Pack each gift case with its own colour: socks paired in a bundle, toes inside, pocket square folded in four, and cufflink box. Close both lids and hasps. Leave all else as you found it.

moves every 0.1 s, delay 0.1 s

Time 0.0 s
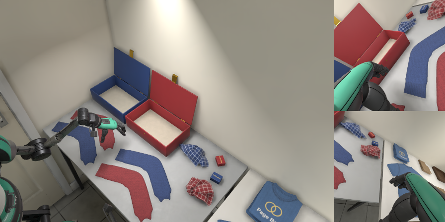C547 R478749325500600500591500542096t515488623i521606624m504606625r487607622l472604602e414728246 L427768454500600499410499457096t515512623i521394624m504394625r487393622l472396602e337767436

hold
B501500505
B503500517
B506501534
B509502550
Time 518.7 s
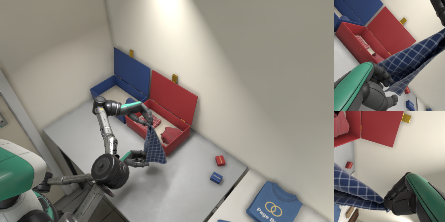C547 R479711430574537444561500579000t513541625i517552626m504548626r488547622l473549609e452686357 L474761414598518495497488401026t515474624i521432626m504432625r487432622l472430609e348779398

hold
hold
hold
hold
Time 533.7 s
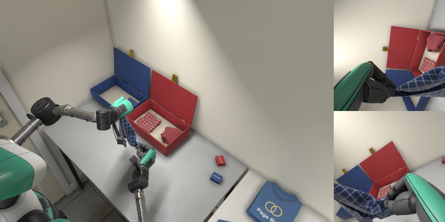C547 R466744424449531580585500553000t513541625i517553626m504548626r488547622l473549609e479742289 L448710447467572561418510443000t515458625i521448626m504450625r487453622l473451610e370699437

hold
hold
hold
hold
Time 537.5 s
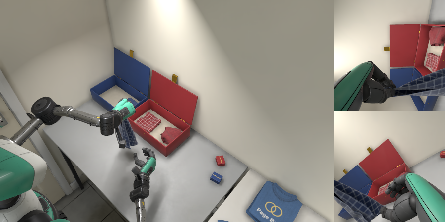C547 R467753420448523582585500553030t515524624i521569625m504569625r488570621l472572609e475748284 L449710447461561569417509445000t515458625i521448626m504450625r487453622l473451610e371697436

R500513494503500502500 L501499501505500504500
R500511495503500502500 L501500500504500504500
R500509496 L501500500503500503500
R500507497502500501500 L500500500502501502500
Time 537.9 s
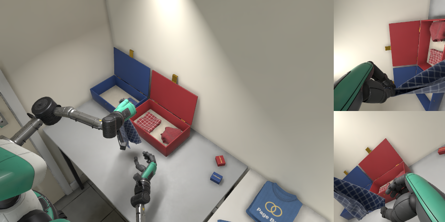C547 R467758418447519583584500554030t515524624i521569625m504569625r488570621l472572609e472752281 L449709448458554573416507446000t515458625i521448626m504450625r487453622l473451610e373696435

R500504498
hold
L500500500
hold
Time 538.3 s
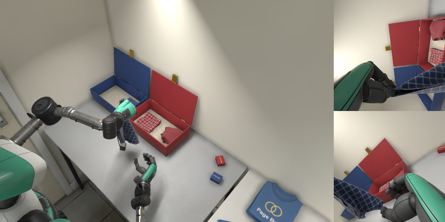C547 R467759417447517583584500553030t515524624i521569625m504569625r488570621l472572609e470754280 L449709448458553574415507447000t515458625i521448626m504450625r487453622l473451610e373696434

hold
hold
hold
hold
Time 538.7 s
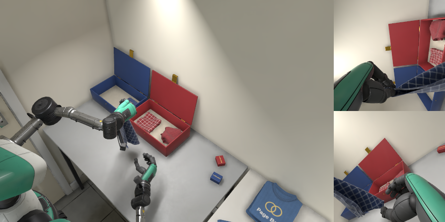C547 R467760417447517583584500553030t515524624i521569625m504569625r488570621l472572609e470754280 L449709448458553574415507447000t515458625i521448626m504450625r487453622l473451610e373696434

hold
hold
hold
hold
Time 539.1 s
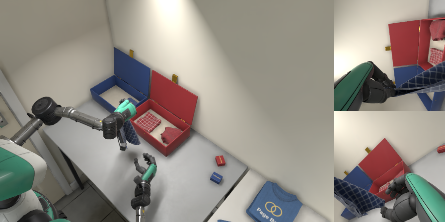C547 R467760418447517583584500553030t515524624i521569625m504569625r488570621l472572609e470754280 L449709448458553574415507447000t515458625i521448626m504450625r487453622l473451610e373696434

hold
hold
hold
hold
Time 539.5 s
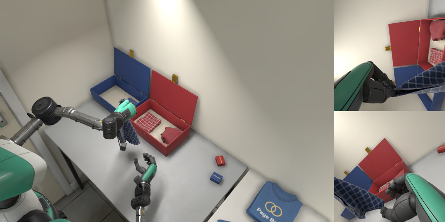C547 R467760418447517583584500553030t515524624i521569625m504569625r488570621l472572609e470754280 L449709448458553574415507447000t515458625i521448626m504450625r487453622l473451610e373696434

hold
hold
hold
hold
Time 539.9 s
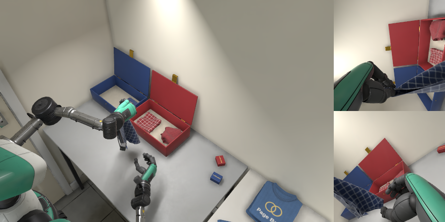C547 R467760417447517583584500553030t515524624i521569625m504569625r488570621l472572609e470754280 L449709448458553574415507447000t515458625i521448626m504450625r487453622l473451610e373696434

hold
hold
L500499500499500499500
L500499499497500498500
L499499499495501497500
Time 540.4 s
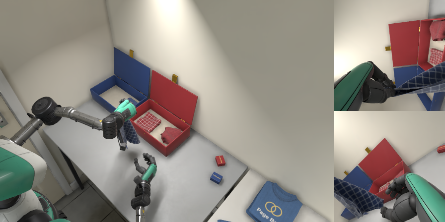C547 R467760417447517583584500553030t515524624i521569625m504569625r488570621l472572609e470754280 L449709448459554573416507447000t515458625i521448626m504450625r487453622l473451610e373696434

L499499499494502496500
L499499500493502496500
L500499500493502495500
L500499500492502495500
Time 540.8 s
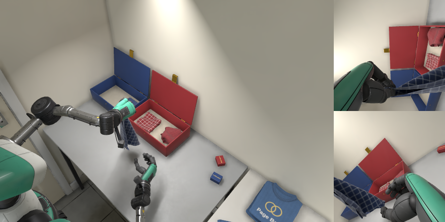C547 R467760418447517583584500553030t515524624i521569625m504569625r488570621l472572609e470754280 L449709448463562569415507448000t515458625i521448626m504450625r487453622l473451610e371697436

L499499499491502494500
L499499499490502494500
L499499499490503494500
L499499500490503494500
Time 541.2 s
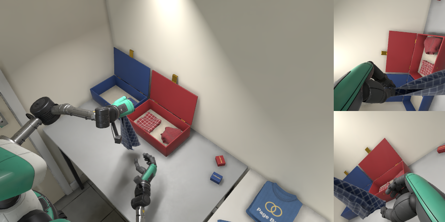C547 R467760417447517583584500553030t515524624i521569625m504569625r488570621l472572609e470754280 L450710447471573561414508450000t515458625i521448626m504450625r487453622l473451610e369699438

L499499500490503493500
L499499500491502493500e491503505
L500500499491502494500
L499499499491502495500
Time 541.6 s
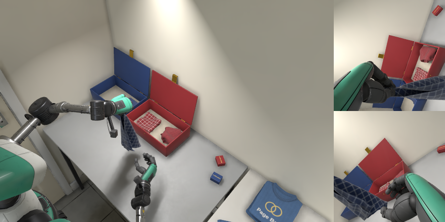C547 R467759418447517583585500553030t515524624i521569625m504569625r488570621l472572609e470754280 L450710447480583552413509452000t515458625i521448626m504450625r487453622l473451610e365701440

L499500500492502495500
L500499500493502495500
L500500500493502495500
L499500500494502496500
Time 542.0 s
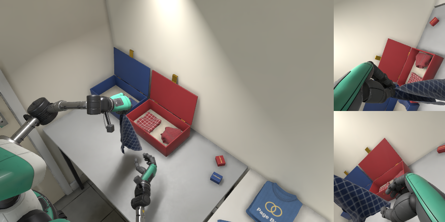C547 R467760418447517583585500553030t515524624i521569625m504569625r488570621l472572609e470754280 L450710446487590543412510453000t515458625i521448626m504450625r487453622l473451610e363703442

L499500500496501497500
hold
L500499499499500500500
hold
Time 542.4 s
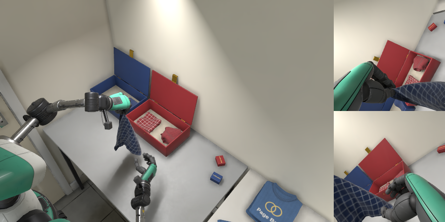C547 R467760418447517583584500553030t515524624i521569625m504569625r488570621l472572609e470754280 L450710446491592538412511454000t515458625i521448626m504450625r487453622l473451610e361705442

hold
hold
hold
hold
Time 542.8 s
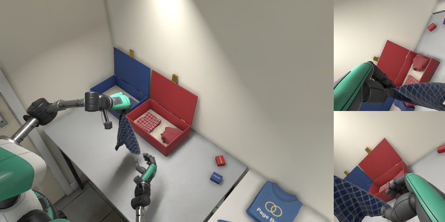C547 R467760418447517583584500553030t515524624i521569625m504569625r488570621l472572609e470754280 L450710446491592538412510454000t515458625i521448626m504450625r487453622l473451610e361705442

hold
hold
hold
hold
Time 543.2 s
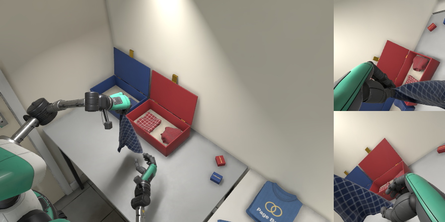C547 R467760417447517583584500553030t515524624i521569625m504569625r488570621l472572609e470754280 L450710446491592538412510454000t515458625i521448626m504450625r487453622l473451610e361705442

hold
hold
hold
hold
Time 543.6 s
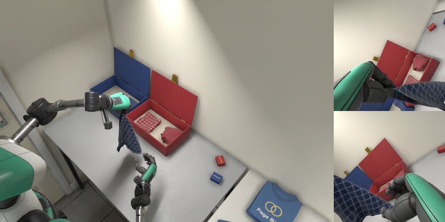C547 R467760418447517583584500553030t515524624i521569625m504569625r488570621l472572609e470754280 L450710446491592538412510454000t515458625i521448626m504450625r487453622l473451610e361705442

hold
hold
hold
hold
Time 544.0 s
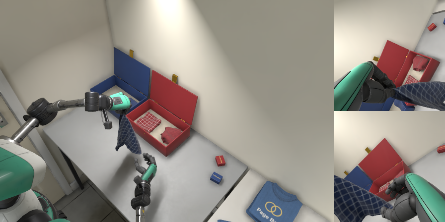C547 R467760418447517583584500553030t515524624i521569625m504569625r488570621l472572609e470754280 L450710446491592538412510454000t515458625i521448626m504450625r487453622l473451610e361705442

hold
hold
hold
hold
hold
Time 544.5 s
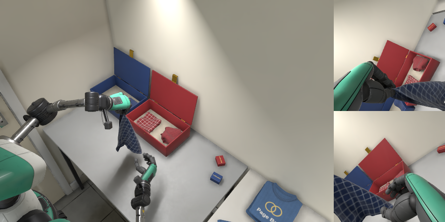C547 R467760418447517583584500553030t515524624i521569625m504569625r488570621l472572609e470754280 L450710446491592538412510454000t515458625i521448626m504450625r487453622l473451610e361705442

hold
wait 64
R499499500t500502500m500499500r500498500l500498500 L500500501500499499500
R498498500499501500500t500506499i500497500m500498500 L500500501500497499500
R497497500499502499500t500502500i500498500 L499500501499496499500
